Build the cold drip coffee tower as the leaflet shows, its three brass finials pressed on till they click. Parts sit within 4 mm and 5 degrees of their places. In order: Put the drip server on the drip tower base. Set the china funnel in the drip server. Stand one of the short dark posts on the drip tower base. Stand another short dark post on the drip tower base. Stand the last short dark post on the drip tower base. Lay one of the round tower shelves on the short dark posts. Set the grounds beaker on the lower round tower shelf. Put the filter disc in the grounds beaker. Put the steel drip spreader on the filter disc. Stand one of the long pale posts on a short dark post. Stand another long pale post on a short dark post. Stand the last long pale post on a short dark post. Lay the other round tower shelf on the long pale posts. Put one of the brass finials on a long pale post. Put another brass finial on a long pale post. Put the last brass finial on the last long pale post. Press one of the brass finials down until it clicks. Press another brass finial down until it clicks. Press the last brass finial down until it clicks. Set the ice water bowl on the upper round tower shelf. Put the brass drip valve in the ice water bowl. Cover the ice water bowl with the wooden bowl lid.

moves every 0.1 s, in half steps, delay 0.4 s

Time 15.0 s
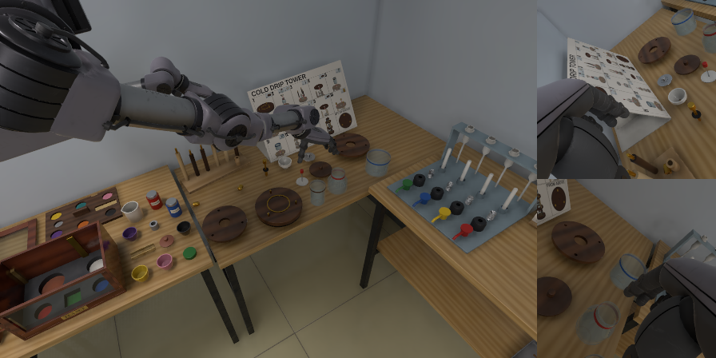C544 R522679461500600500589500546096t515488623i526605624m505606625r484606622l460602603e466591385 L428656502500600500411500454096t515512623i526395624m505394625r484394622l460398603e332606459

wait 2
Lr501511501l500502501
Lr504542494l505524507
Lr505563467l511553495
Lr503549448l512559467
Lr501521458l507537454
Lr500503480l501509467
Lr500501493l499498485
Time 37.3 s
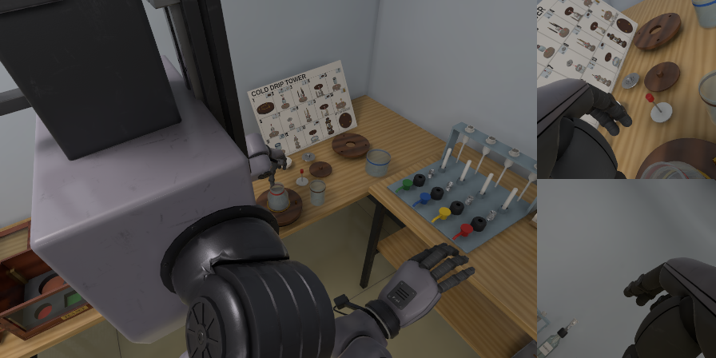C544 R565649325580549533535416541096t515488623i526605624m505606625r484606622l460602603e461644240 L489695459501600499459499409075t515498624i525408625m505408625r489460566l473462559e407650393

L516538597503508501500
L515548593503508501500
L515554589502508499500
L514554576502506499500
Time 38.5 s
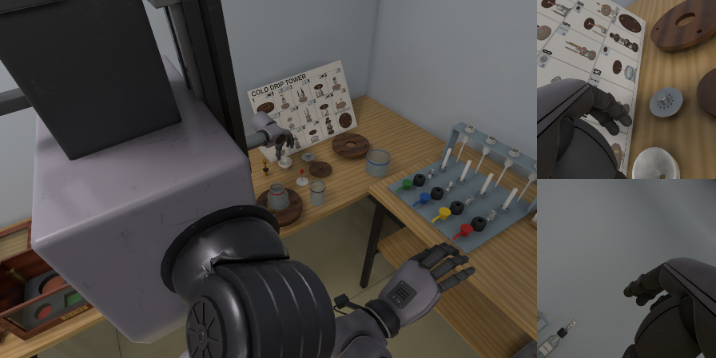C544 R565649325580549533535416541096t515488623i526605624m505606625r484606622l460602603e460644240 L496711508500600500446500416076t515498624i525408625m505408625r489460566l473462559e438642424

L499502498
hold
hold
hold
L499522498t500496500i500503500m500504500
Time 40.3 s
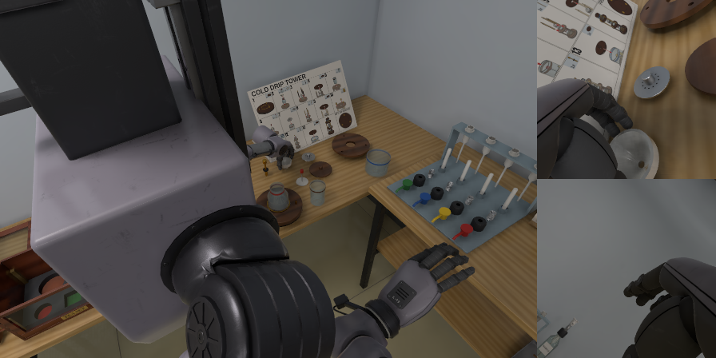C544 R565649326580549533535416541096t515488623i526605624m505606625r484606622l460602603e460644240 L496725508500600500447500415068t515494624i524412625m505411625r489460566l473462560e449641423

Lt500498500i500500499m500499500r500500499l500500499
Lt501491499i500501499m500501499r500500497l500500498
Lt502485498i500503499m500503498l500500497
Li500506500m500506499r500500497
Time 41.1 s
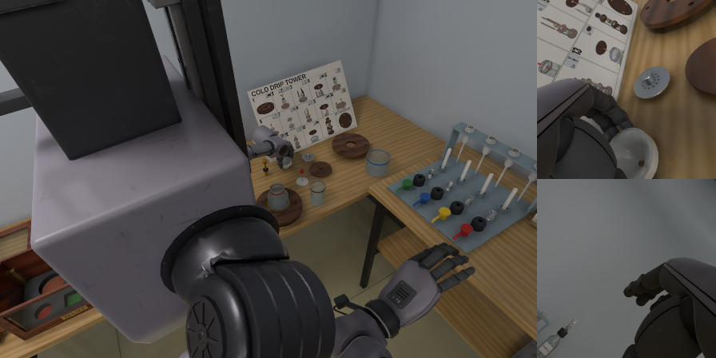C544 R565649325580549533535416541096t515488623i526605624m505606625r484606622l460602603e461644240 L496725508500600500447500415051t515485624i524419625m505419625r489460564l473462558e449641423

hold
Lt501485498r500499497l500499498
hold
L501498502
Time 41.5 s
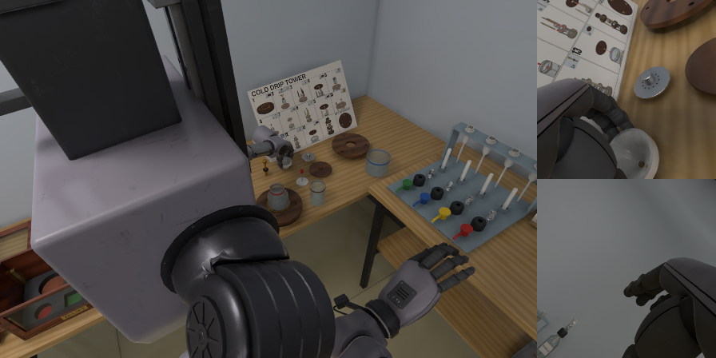C544 R565649326580549533535416541096t515488623i526605624m505606625r484606622l460602603e461644240 L496725508500600500447500415051t515486624i523420626m505420625r489460560l473462555e449641423

Lr500499499l500499498
hold
hold
L498468501
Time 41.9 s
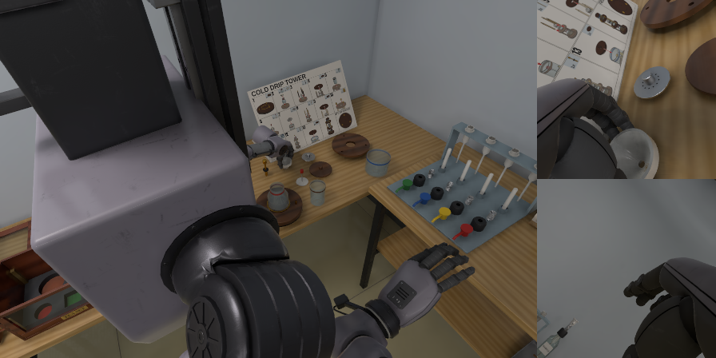C544 R565649325580549533535416541096t515488623i526605624m505606625r484606622l460602603e461644240 L496725508500600500447500415051t515486624i523420626m505420625r488458556l473461553e449641423

L499434498
L495412489
L495408472500498500500
L493420447500496500500
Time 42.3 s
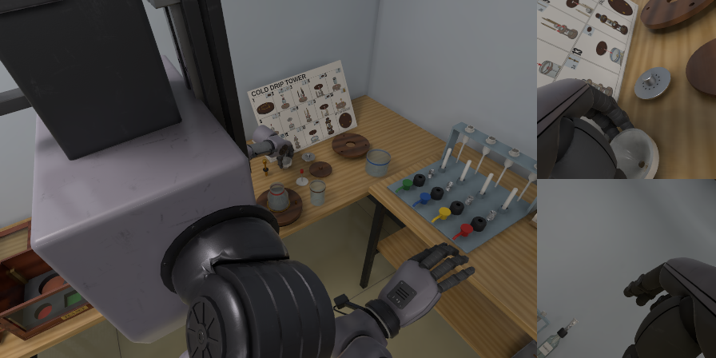C544 R565649325580549533535416541096t515488623i526605624m505606625r484606622l460602603e461644240 L496725508500600500447500415051t515486624i523420626m505420625r488457556l472461551e449641424

L489432427498494501500
L487446415497494499500
L487452410497494499500
L485460405498492501500
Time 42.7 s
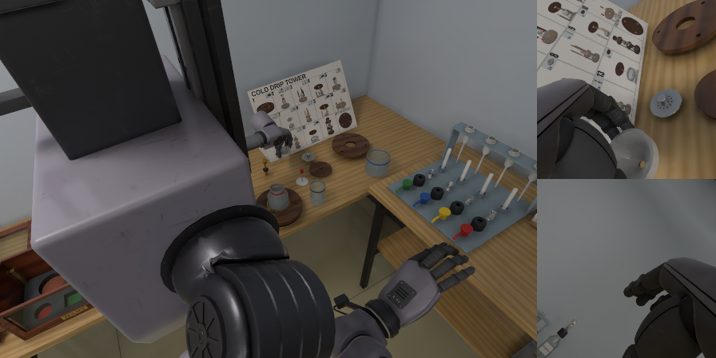C544 R565649326580549533535416541096t515488623i526605624m505606625r484606622l460602603e461644240 L496706504500600501448501415051t515486624i523420626m505420625r488457556l472461551e433643422

L484470403498492501500
L484482398499492498500
L483492397497492499500
L484502398498492501500
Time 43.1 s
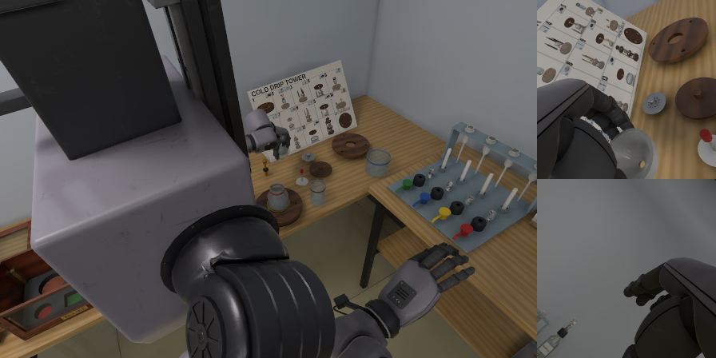C544 R565649326580549533535416541096t515488623i526605624m505606625r484606622l460602603e461644240 L493694486500600501452501412051t515486624i523420626m505420625r488457556l472461551e416643417

L486508404498492501500
L488510418498494501500
L490508439500496500500
L495504467500498500500
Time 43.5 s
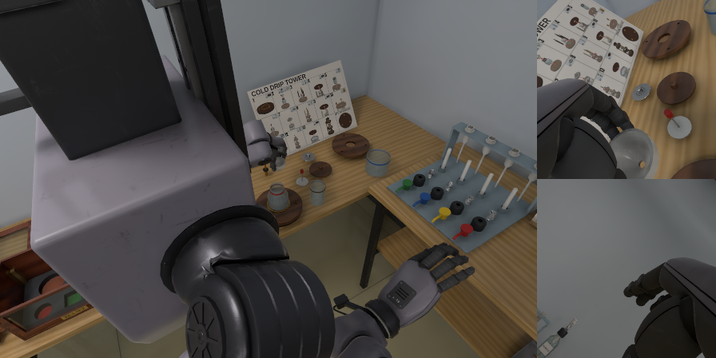C544 R564649325580549533535416541096t515488623i526605624m505606625r484606622l460602603e461644240 L489690464500600501458501409051t515486624i523420626m505420625r488457556l472461551e407646404

hold
hold
hold
L500514500
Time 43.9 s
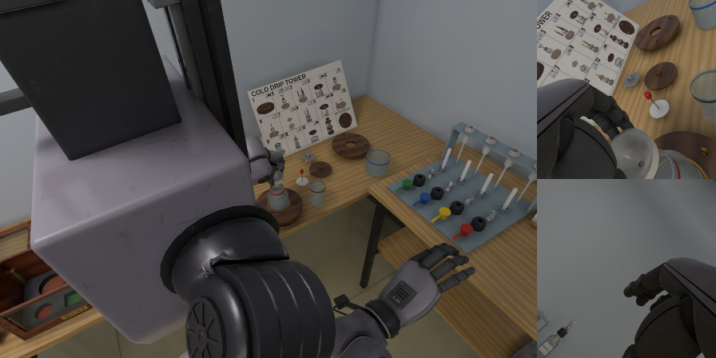C544 R565649325580549533535416541096t515488623i526605624m505606625r484606622l460602603e460644240 L487692449500600501462501408051t515486624i523420626m505420625r488457556l472461551e407651385

L502524499499500503500
L502526499
L502520499
L500518500
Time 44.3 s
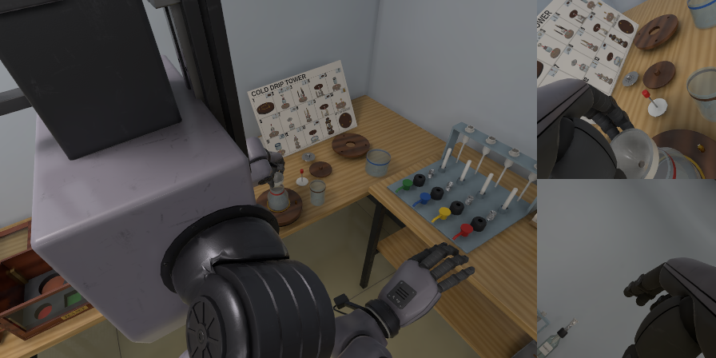C544 R565649326580549533535416541096t515488623i526605624m505606625r484606622l460602603e461644240 L487692448500600500462501408051t515486624i523420626m505420625r488457556l472461551e407651384

L500516500
L501516502
L501516502
L500510500
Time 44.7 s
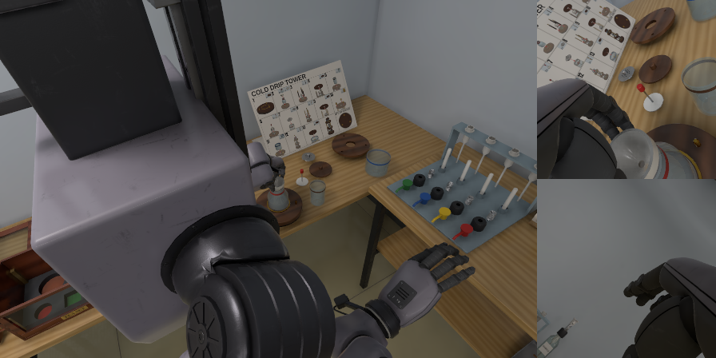C544 R565649326580549533535416541096t515488623i526605624m505606625r484606622l460602603e461644240 L487697448499600500462499408051t515486624i523420626m505420625r488457556l472461551e409652382

hold
hold
hold
hold
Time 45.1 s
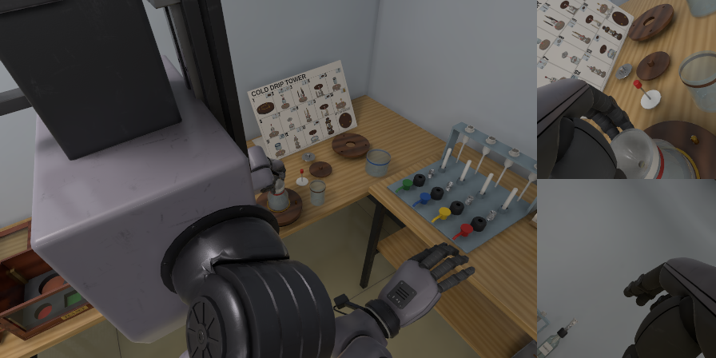C544 R565649326580549533535416541096t515488623i526605624m505606625r484606622l460602603e460644240 L487701448499600500462500408051t515486624i523420626m505420625r488457556l472461551e409652381

L499502498
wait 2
Lt501493499i500504499m500504499
Lt500501500i500501500m500501500
Li500499500m500499500
L500502500
Lt500499500i500499500m500499500
Lt500501500i500498500m500498500
Lt500505500i500495500m500494500
Lt500507500i501494500m500494500r500502505l500501504
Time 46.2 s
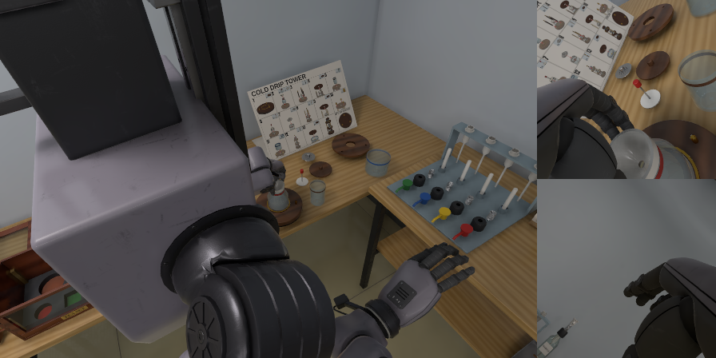C544 R565649326580549533535416541096t515488623i526605624m505606625r484606622l460602603e461644240 L487701448499600500462500408053t515488624i524419625m505419625r488457556l472461551e409652381

Lt500505500i500496500m500496500r500501505l501502505
Lr500500506l500502505
L498482501r500501505l500501504
L499452503r500501505l500500503
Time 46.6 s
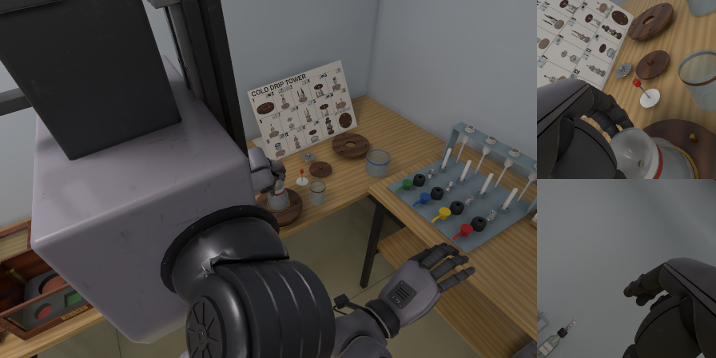C544 R565649326580549533535416541096t515488623i526605624m505606625r484606622l460602603e461644240 L487701448499600500462500408061t515491624i524415625m505415625r488457556l472461551e409652381

L489438522502498499500t501495500i500503500m500503500
L474444552500496500500t501491500i499507500m500507500l500500501
L458464576500496500500t500489500i499510500m500510500
L450480590500496500500t500489500i499510500m500511500
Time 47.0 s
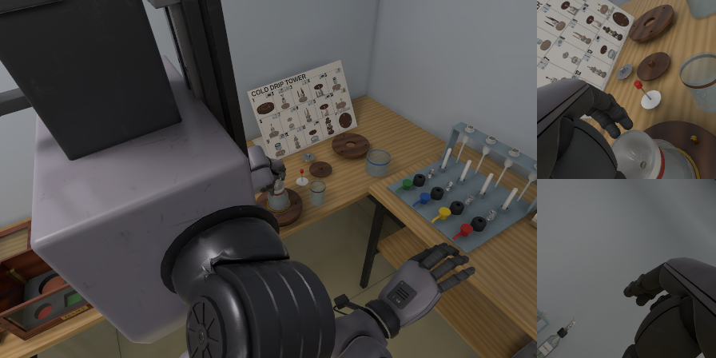C544 R565649325580549533535416541096t515488623i526605624m505606625r484606622l460602603e461644240 L487699448499600500462500408067t514494624i524413625m505413625r489459564l473463558e409652381

L449492592500494500500t500499500i500501500m500501500
L453496591500494500500t500494499i500503499m500502499r500500499l500499499
L451496591500494500500t500500501i500503500m500503500r500501500l500500501
L449496592500494500500t500497500i500505500l500500501
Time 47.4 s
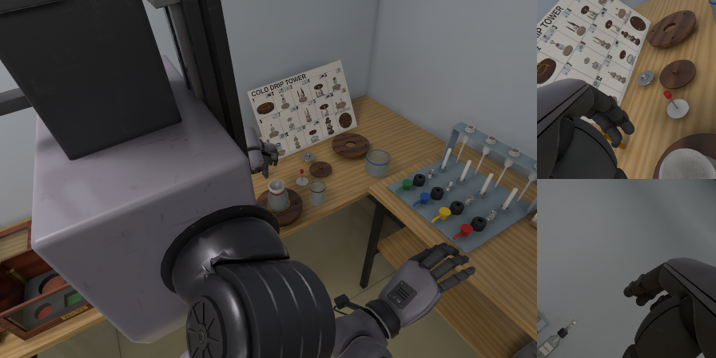C544 R565649326580549534535416541096t515488623i526605624m505606625r484606622l460602603e461644240 L481688460500600500464500407049t515485624i523421626m505421625r489459566l473463559e400645398

L449496592500494500500t500499500i500501500m500500501r500500501
L451496591502494499500t501492499i500503500m500503500r500500499l500500499
L451496591502494499500t500499500i500501500m500501500r500499500l500500499
L450496590500494500500t500495499i500504500m500504499r500500499
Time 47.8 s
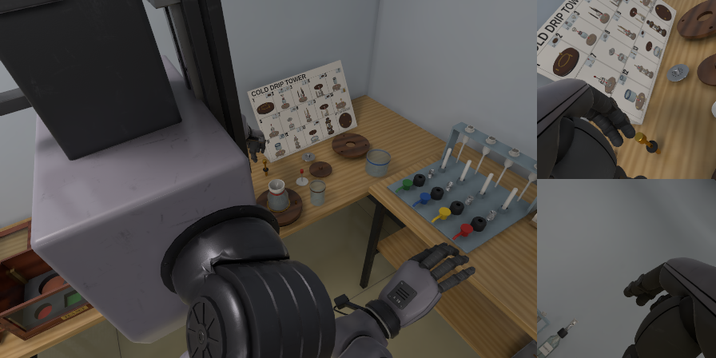C544 R565649325580549534535416541096t515488623i526605624m505606625r484606622l460602603e461644240 L470688479500600500468500405040t515481624i523426625m505425625r489460566l473463559e389624422

L451496591500494500500t499503500i500499500m500500499r500500501l500500501
L453496591i500499500m500499500
L452496589503496501500m500499501
L452496589503494501500
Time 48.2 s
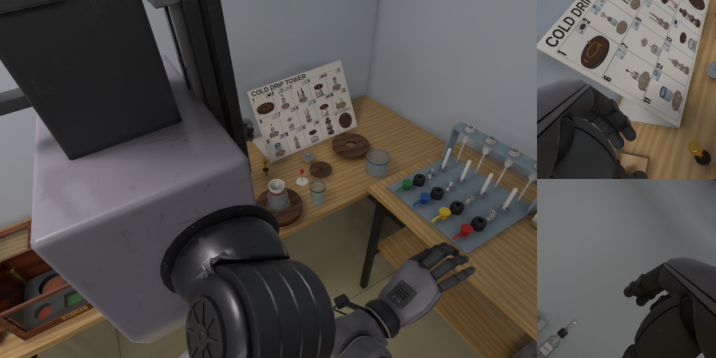C544 R565649325580549533535416541096t515488623i526605624m505606625r484606622l460602603e461644240 L459687499500600500472500404033t515476624i523428625m505428625r489460565l473463559e388604436

L456498581500494500500
L466498564500496500500
L479500539
L492502516503498501500
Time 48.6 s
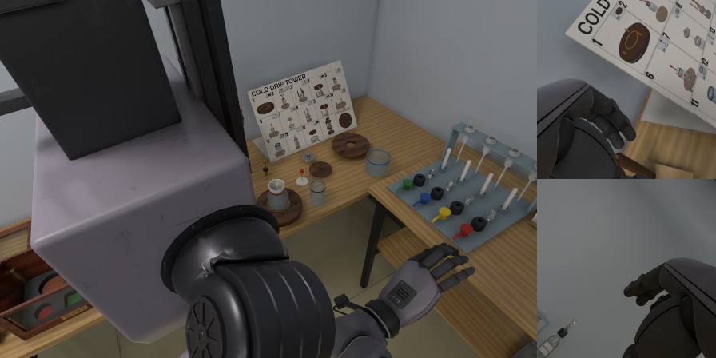C544 R565649326580549533535416541096t515488623i526605624m505606625r484606622l460602603e461644240 L449686518500600500475500403036t515478624i523428625m505427625r489460566l473463560e391601440

hold
hold
L500526496t500499500i500501500m500502499
L501552493498500501500t500496501i500505500m500505500
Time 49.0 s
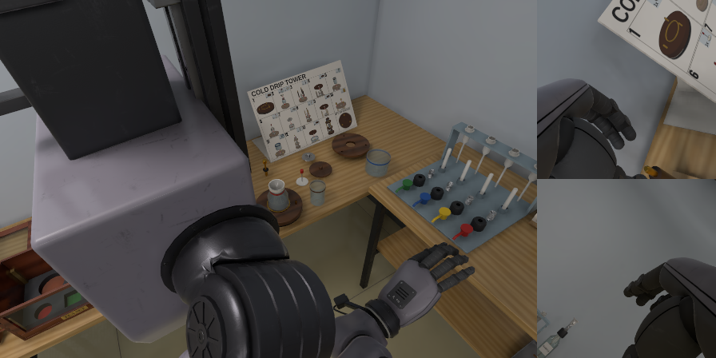C544 R565649326580549533535416541096t515488623i526605624m505606625r484606622l460602603e460644240 L442685530500600500478500402036t515479624i523428625m505428626r489460566l473463560e396607441

L501566493
L501560497t500499500i500501500m500501500
L500550500t501493499i500503500m500504499r500500499l500500499
L502538499t500498500i500501500m500501500r500500499
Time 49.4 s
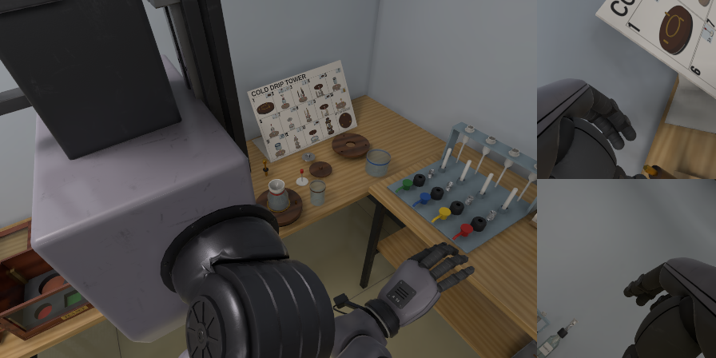C544 R564649326580549533535416541096t515488623i526605624m505606625r484606622l460602603e460644240 L442689530500600500478500402034t515478624i523428625m505429625r489460566l473463560e397610440

L502522499r500501500
L500508500r500500501
Lt500501500m500499500l500500501
Lt500498500i500501500m500502500
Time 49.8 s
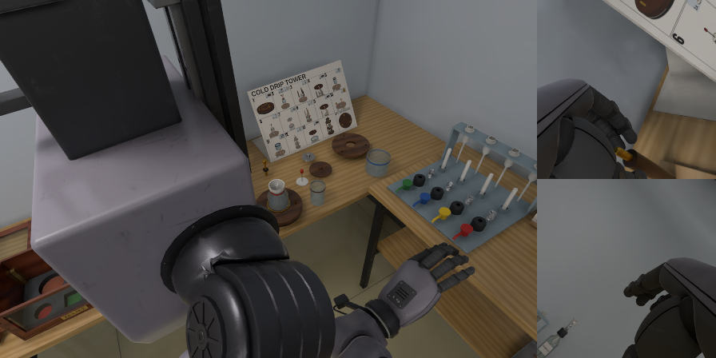C544 R565649326580549533535416541096t515488623i526605624m505606625r484606622l460602603e460644240 L442701529500600499478499402024t515473624i522433625m505434625r489460566l473463559e406623435

Lt500494500i500505500m500505500
Lm500505500
Lt500495500i500505500m500505500
Lt500495500i500505500m500505500
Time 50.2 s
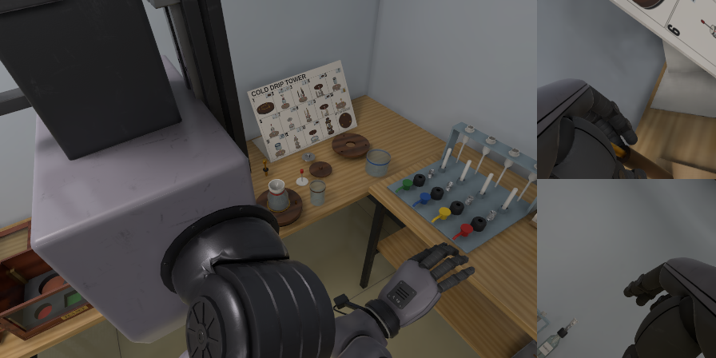C544 R565649326580549533535416541096t515488623i526605624m505606625r484606622l460602603e460644240 L442703529500600500478500402025t515473625i522433625m505433625r489460567l473463559e408625435

Lt500496499i500502500m500502499r500500499
Lt501490497i500504499m500504498r500500497l500500498
Lt501485495i500506498m500506497
Lt501486495i500506497m500507497r500500497l500500497
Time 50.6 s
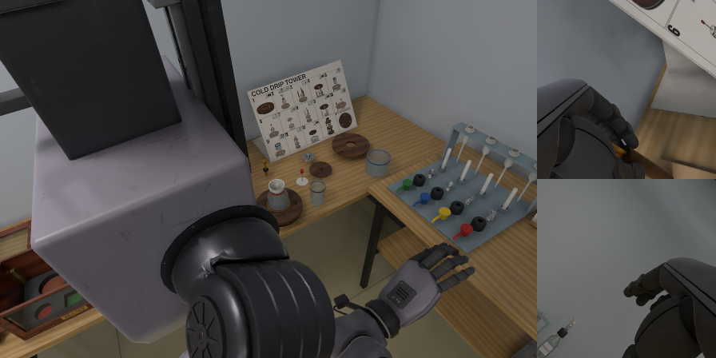C544 R565649326580549533535416541096t515488623i526605624m505606625r484606622l460602603e461644240 L442703529500600500478500402014t515467625i522439625m505439626r489460567l473463560e408625435

Li499507497r500500497
Lt502485495i499508497m500509496r500500497l500500498
Lr500500497l500500498
Lr500500497l500500498
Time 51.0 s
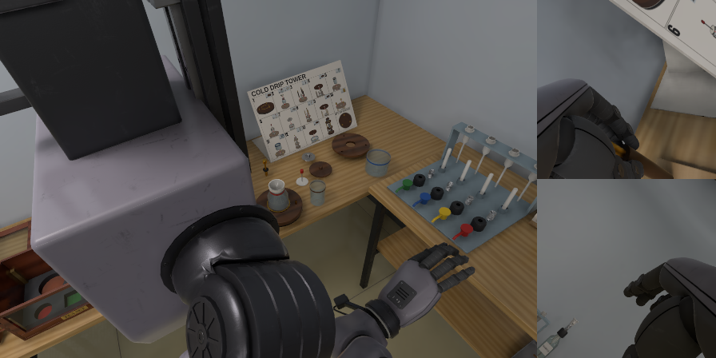C544 R565649325580549533535416541096t515488623i526605624m505606625r484606622l460602603e461644240 L442703529500600500478500402010t515465624i522440625m505440625r489460564l473463558e408625435

hold
Lm500508497r500499497l500499498
L501498502
L499498503
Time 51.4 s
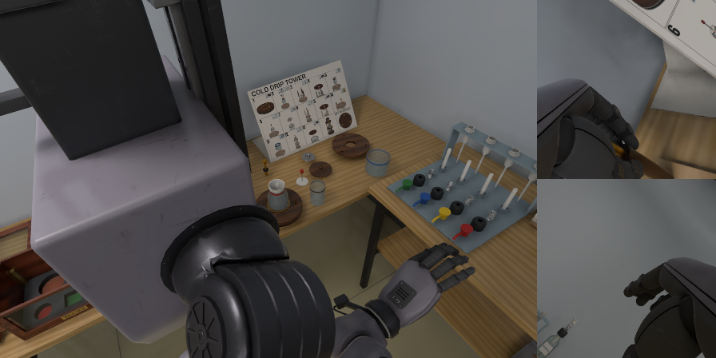C544 R565649325580549533535416541096t515488623i526605624m505606625r484606622l460602603e461644240 L442703529500600500478500402010t515465624i522440625m505440625r489460560l473463555e408625435

Lt501485495r500499499l500499498
hold
hold
L500462500
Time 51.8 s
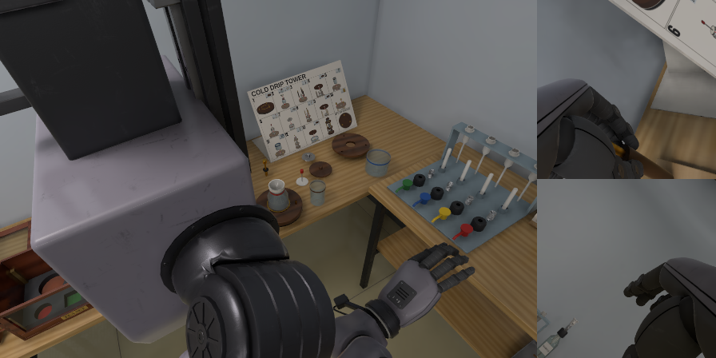C544 R565649325580549533535416541096t515488623i526605624m505606625r484606622l460602603e461644240 L443703529500600500478500402010t515465624i522440625m505440625r488459557l473462553e408625435

L504428494500502500500r500499500l500499499
L517426467500514500500t502484494m500509496
L537446433500526500500t502482494i499509498m500510496
L553474407498532501500t502480493i499510497m500511495
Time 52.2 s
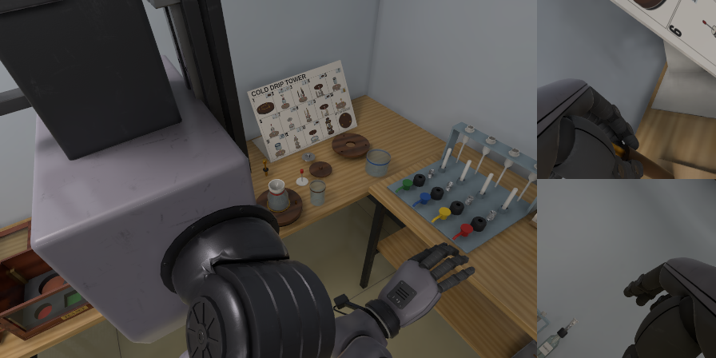C544 R565649325580549533535416541096t515488623i526605624m505606625r484606622l460602603e461644240 L442702529500600499479499402010t515465624i522440625m505440625r488458556l472461552e408625435

L559492396497536499500
L557502397497538499500
L555502397497538499500t502482493
L555500397497538499500
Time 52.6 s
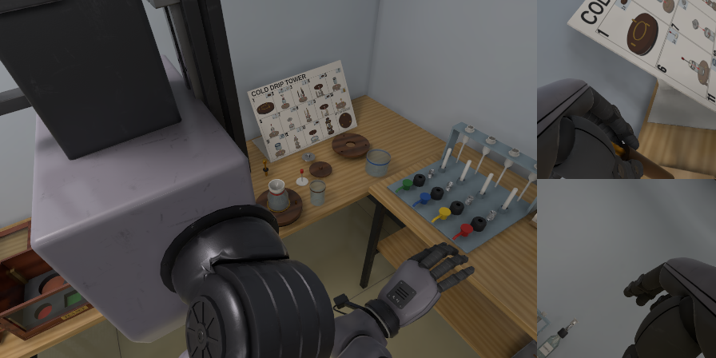C544 R564649326580549533535416541096t515488623i526605624m505606625r484606622l460602603e461644240 L447688521499600501466501406009t515465624i522440625m505440625r488457556l472460551e394608439

L555500397497540499500t502483494i499509497m500510496
L556502399497538499500
L556502399497538499500m500509496
L556502399499538498500
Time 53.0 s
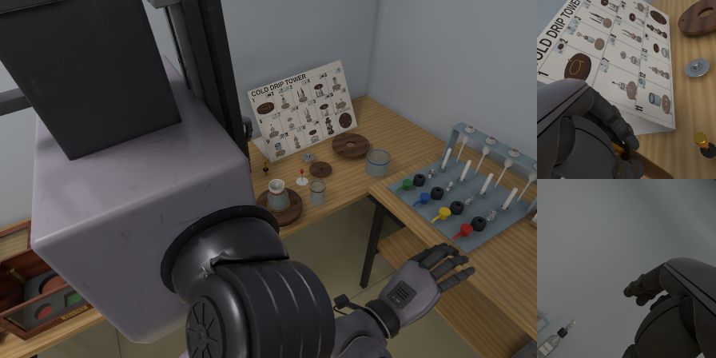C544 R565649325580549533535416541096t515488623i526605624m505606625r484606622l460602603e461644240 L460688499499600501442500418009t515465624i522440625m505440625r488457556l472460551e389596441

L554502404500536500500
L543512426500528500500t501487496i499507498m500508497
L528520452500520500500t501489497i500506498m500507497
L513514475t501488496
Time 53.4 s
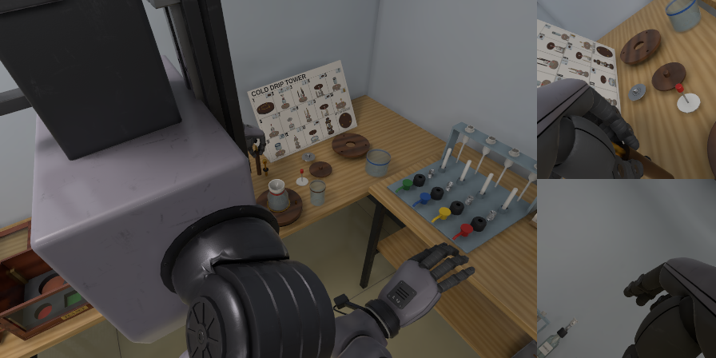C544 R565649325580549533535416541096t515488623i526605624m505606625r484606622l460602603e460644240 L472688477499600500422500438009t515465624i522440625m505440625r488457556l472460551e386599438

L503504492498504501500t501488496
L501500502m500506497
hold
hold
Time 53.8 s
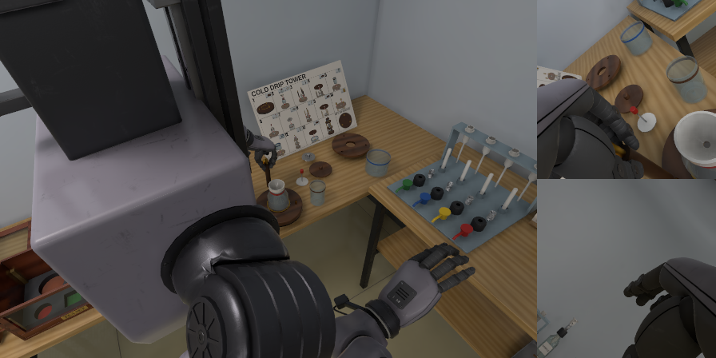C544 R565649325580549533535416541096t515488623i526605624m505606625r484606622l460602603e460644240 L480691463499600501412500453010t515465624i522440625m505440625r488457556l472460551e385617425

Lt501487496m500507497
hold
L500506500499500498500
L497518499
